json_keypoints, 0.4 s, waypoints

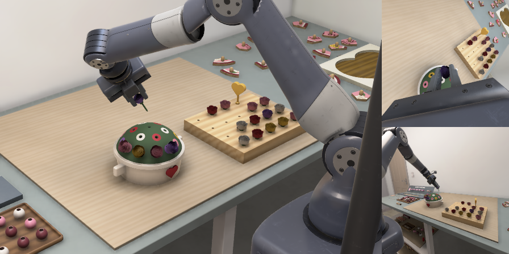R 616 85 177, 20 -59 -78, -36 -79 50, 21. Base. Camera -461 935 881, 63 -60 -50, -68 -74 3
{"arm": {"points": [591.9, 155.7, 271.1, 623.4, 101.3, 166.8, 608.8, 69.0, 187.3]}, "base": [0.0, 0.0, 0.000]}

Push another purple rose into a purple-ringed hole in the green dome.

{"arm": {"points": [589.3, 287.4, 223.9, 610.8, 212.4, 131.1, 607.6, 188.2, 156.7]}, "base": [0.0, -0.1, 0.000]}
